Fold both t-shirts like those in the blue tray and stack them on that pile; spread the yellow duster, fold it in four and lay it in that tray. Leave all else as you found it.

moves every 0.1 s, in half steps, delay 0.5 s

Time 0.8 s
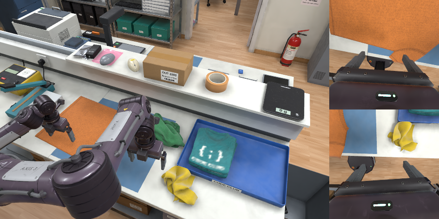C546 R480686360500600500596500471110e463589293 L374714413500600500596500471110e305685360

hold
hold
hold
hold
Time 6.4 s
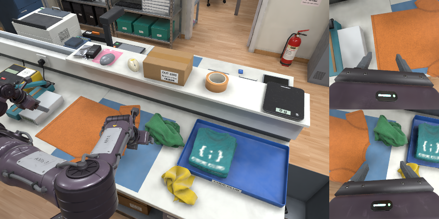C546 R470691389513587547599493486092e463593291 L342701451527587541575508434070e296687351

R459524500490482498500 L491518494498520508500e516500500
R473516499494488499500 L495512497499514506500e507500506
Le491502510
R495500497500498500495 L497500497500502500497e487504511
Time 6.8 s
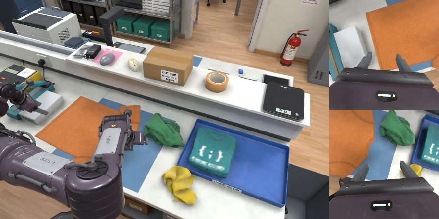C546 R465694389510589545599491495092e465596292 L342703450527589538568510427070e299687349

R476510498495490497500 L491510494499512504500e498502510
R455526499491478496495 L490520491496524509497e509500504
R444534500488472497500 L490526491495530513500e515500504
R442536500486472497494 L488528489497532514497e509500504
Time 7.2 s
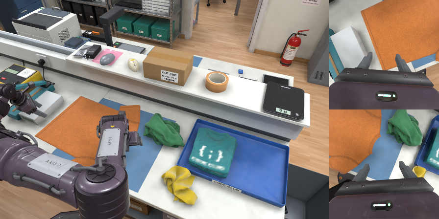C546 R459698389507591542599490506087e467602294 L341706449527590533559512420067e300687349

R442534500487472495500 L486528488497532514500e500502506
R443534498487470495495 L486528488495532513497e495504511
R443534498487470495500 L486526488495532513500e495504513
R443536498487472495495 L486526488497532514497e493502511
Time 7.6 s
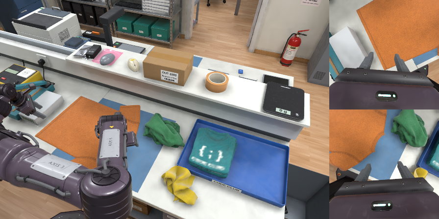C546 R454701389505592539598489515077e469607296 L340708448527592529551513415061e300687350

R443534498487472495500 L486526490497532512500e493502511
R445534498487472495495 L486526490495530511497e493502511
R447532499489474495500e490546553 L488524491495530511500e493504513
R449530497489476495495e496526557 L488524491497528512497e489504510
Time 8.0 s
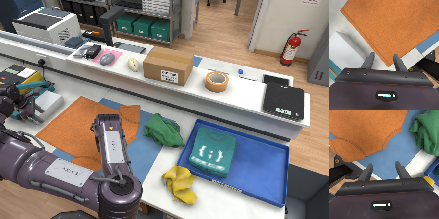C546 R442709389500595530592488537066e470626301 L338715446523595520527514405055e301688352

R451528498488476497500e495522559 L488522491497528512500
R453528496488476497496e491524558 L486522488497528512500
R455528497491476496500e490520555 L488520491498526510500
R459526498491478496497e490516553 L490520491496522509496
